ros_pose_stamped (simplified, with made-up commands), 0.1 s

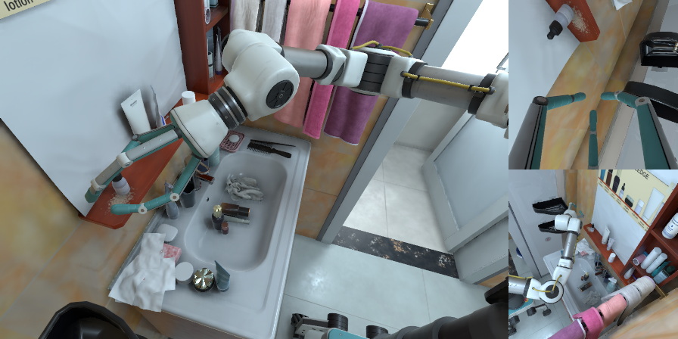R 703 45 569, 64 64 -42, -70 72 4, 35, tips 0 -24 200, 21 12 200, -21 12 200. Base. Camera 453 211 895, 13 -65 -75, -96 -27 6
pose: {position: {x: 0.7032, y: 0.0454, z: 0.5692}, orientation: {x: -0.307, y: 0.785, z: 0.218, w: 0.491}}
gripper: {position: 0.0354}
thumb: {thumb_x: 0.0000, thumb_y: -0.0241, thumb_z: 0.1997}
index: {index_x: 0.0210, index_y: 0.0120, index_z: 0.1996}
middle: {middle_x: -0.0209, middle_y: 0.0120, middle_z: 0.1996}
base: {forward: 0.0000, left: 0.0000, turn_left: 0.000}

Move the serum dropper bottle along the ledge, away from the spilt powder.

pose: {position: {x: 0.7149, y: 0.0302, z: 0.5622}, orientation: {x: -0.373, y: 0.796, z: 0.130, w: 0.459}}
gripper: {position: 0.0358}
thumb: {thumb_x: 0.0000, thumb_y: -0.0236, thumb_z: 0.1996}
index: {index_x: 0.0214, index_y: 0.0122, index_z: 0.1996}
middle: {middle_x: -0.0213, middle_y: 0.0121, middle_z: 0.1996}
